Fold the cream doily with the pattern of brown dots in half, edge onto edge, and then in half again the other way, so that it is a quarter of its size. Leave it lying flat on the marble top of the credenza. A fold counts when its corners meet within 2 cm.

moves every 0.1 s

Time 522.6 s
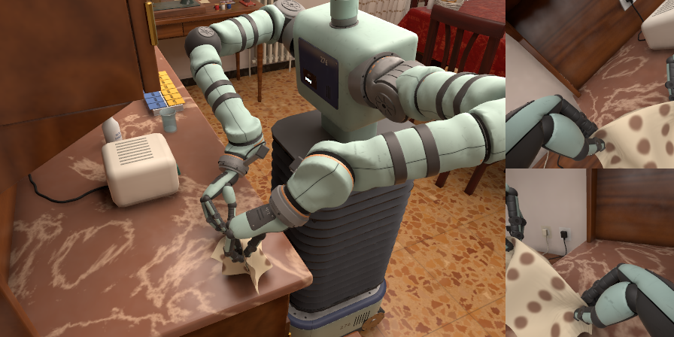C537 R484638384526571435408498460000t513529605i518542605m504541606e467582486 L493621353485599508595512529000t513470605i518458605m504458605e593561362

Rt501516494i499490496m500494496
Rt501517494
hold
Ri497490496m501495498
hold
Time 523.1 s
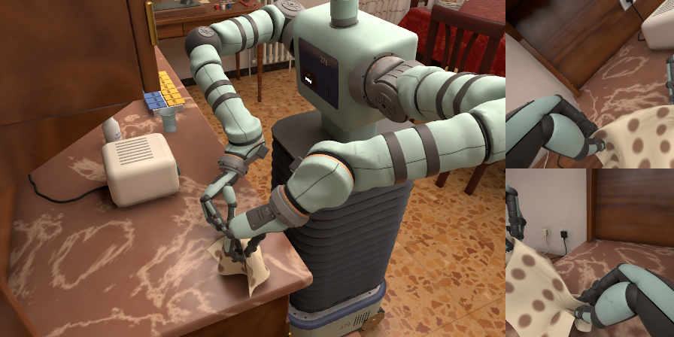C537 R484638384526571435408498460000t513531605i520541605m503539605e467582486 L493621353485599508595512529000t513470605i518458605m504458605e593561362

hold
Ri498489495
hold
hold
Ri495491496
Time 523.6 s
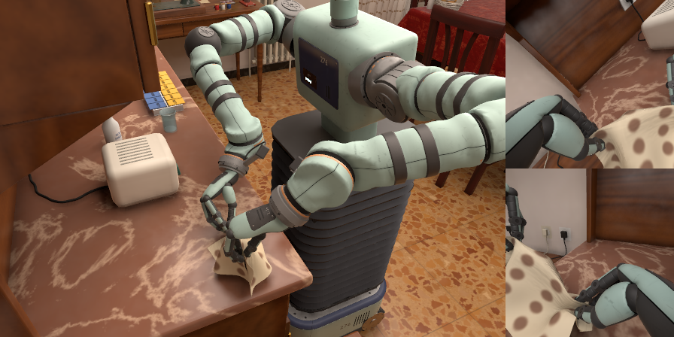C537 R484638384526571435408498460000t514531605i522540605m503539605e467582486 L493621353485599508595512529000t513470605i518458605m504458605e593561362

Ri494492496
hold
Ri496490496
hold
hold
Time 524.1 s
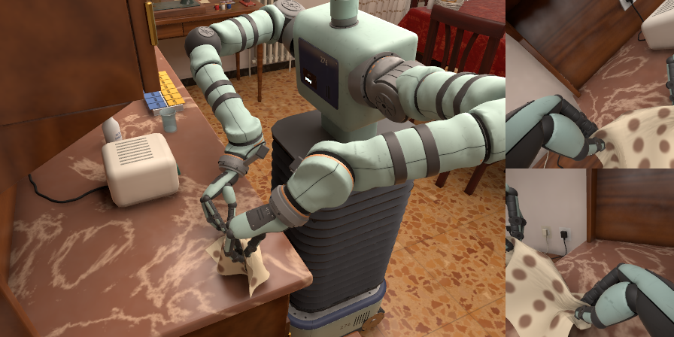C537 R484638384526571435408498460000t513531605i516542605m503538605e467582486 L493621353485599508595512529000t513470605i518458605m504458605e593561362

hold
hold
hold
R499489508504499502500 L502497505500499500500
R497480515509499504500 L502495507500498500500
R496477518511499505500 L502494509500498500500
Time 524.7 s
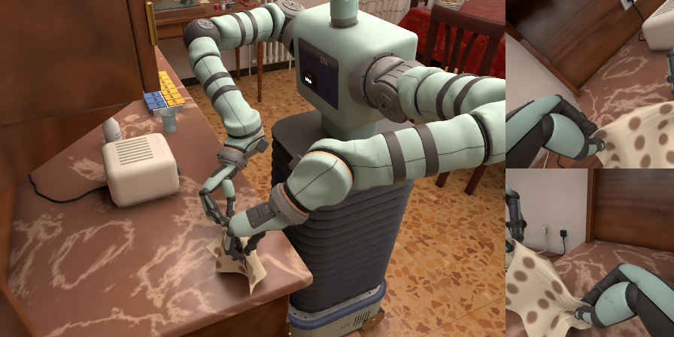C537 R483634387525576440409498459000t513530605i515542605m503538605e467575487 L493620354485599508595512530000t513470605i518458605m504458605e593562362

R497478517511499506500 L503494510500498500500e504509498
R497478515511499507500 L504495510500497500500e505514497
R498479513512500508500 L504496511500497501500
R499480513512501510500 L504496512499497502500
R500481512512501511500 L505495513499496502500
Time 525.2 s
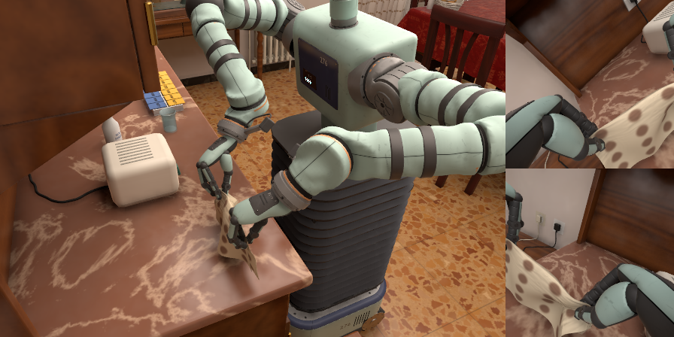C537 R481624395513590458409493458000t513530605i515542605m503538605e471557488 L494619359483598506593513535000t513470605i518458605m504458605e596570361

R500481511512501512500 L506495514499496502500
R500482510511501511500t501517494 L506496513499497502500
R501489507507501507500 L504497508500498501500
hold
L500499502
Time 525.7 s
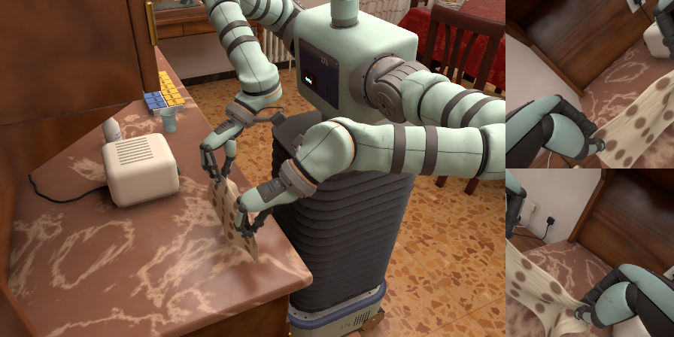C537 R480618399498596472410486458000t513530605i515542605m503538605e479548486 L496618364481598505590516540000t513470605i518458605m504458605e599574360

hold
R500498502
hold
hold
L501498500
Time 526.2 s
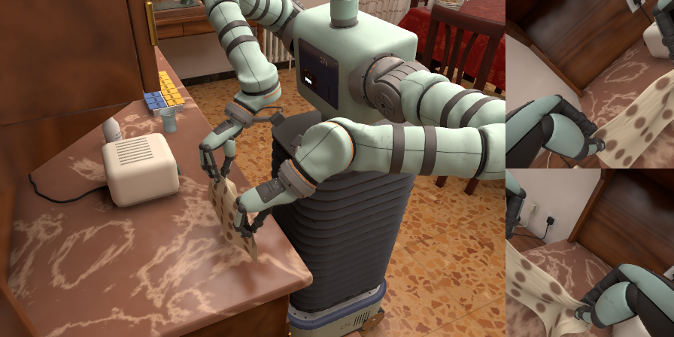C537 R480618399498596472410486458000t513530605i515542605m503538605e478548486 L496618364481598505591516539000t513470605i518458605m504458605e599574360

hold
hold
hold
hold
hold
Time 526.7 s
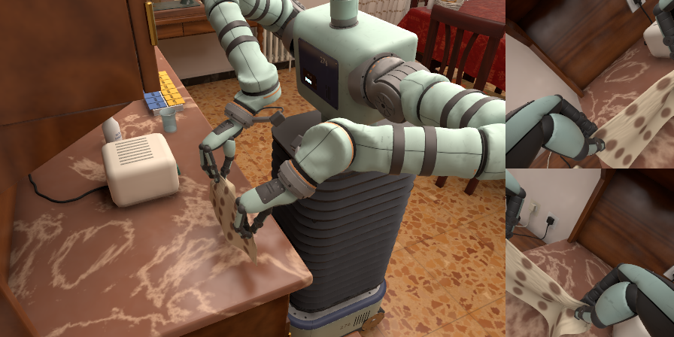C537 R480618399498596472410486458000t513530605i515542605m503538605e478548486 L495618363481598505591516539000t513470605i518458605m504458605e599574360

hold
hold
hold
hold
hold
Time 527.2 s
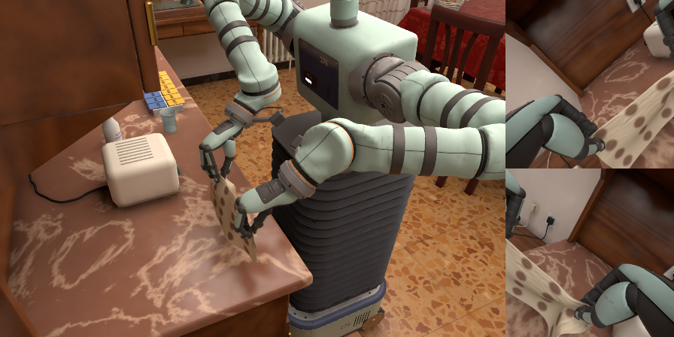C537 R480618399498596472410486458000t513530605i515542605m503538605e478548486 L496618363481598505591516539000t513470605i518458605m504458605e599574360

hold
hold
hold
hold
Re496507499
R501499501e486520501
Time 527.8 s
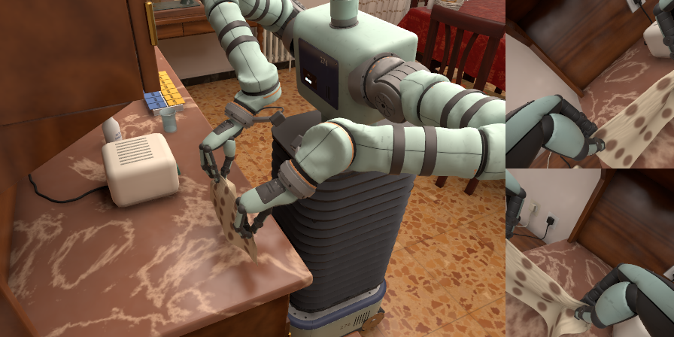C537 R480618399498596472410486458000t513530605i515542605m503538605e478549486 L496618363481598505591516539000t513470605i518458605m504458605e599574360

Re477536503 Le500498500
Re476544504
Re481547502
Re487547500
R505499502501501503500e496532497 L505499503499500501500
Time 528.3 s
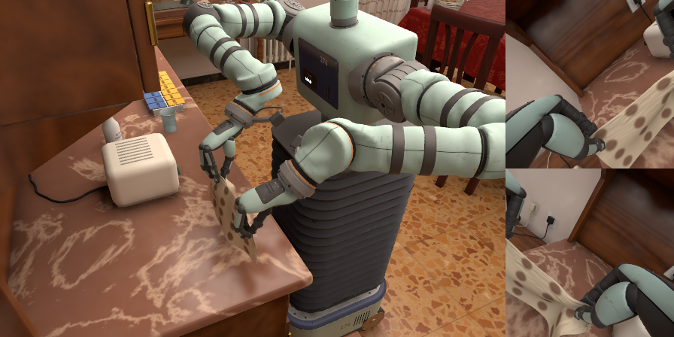C537 R480618399498596472410486458000t513530605i515542605m503538605e467571488 L495618363481598505591516539000t513470605i518458605m504458605e599573360

R514499504504502507500e511500488 L513499506498500503500
R521499506507504510500e523477482 L520500508498500505500
R523499507508505512500e530473479 L523500508498500506500
R518499506507504510500 L519499507498500505500
L509499504
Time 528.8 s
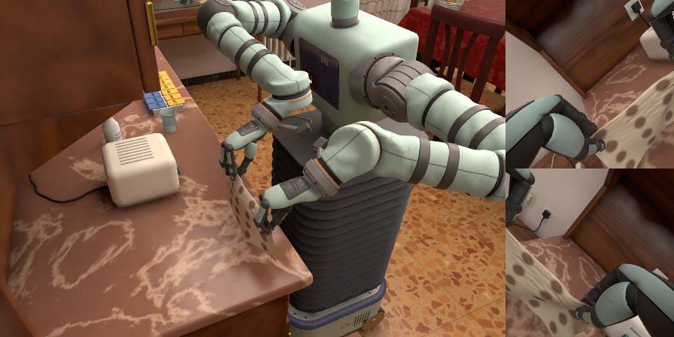C537 R489618402481597484411476462000t513530605i515542605m503538605e478563479 L504618366473596501589525539000t513470605i518458605m504458605e610590364

R500499503501500501500
hold
hold
hold
hold
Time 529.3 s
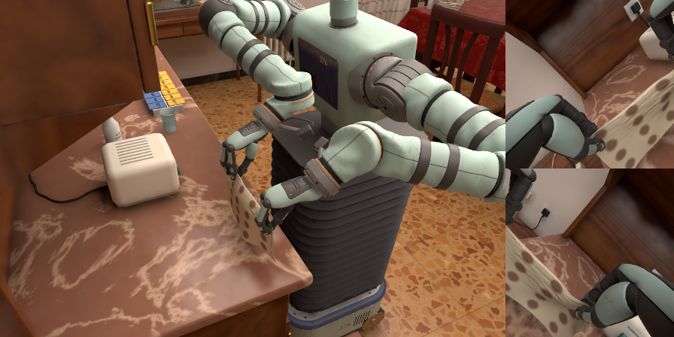C537 R488619402480597485411475461000t513530605i515542605m503538605e478563479 L504619366473596501589525539000t513470605i518458605m504458605e610590364

R503498501 L502498501
R502498501
hold
hold
L501498501
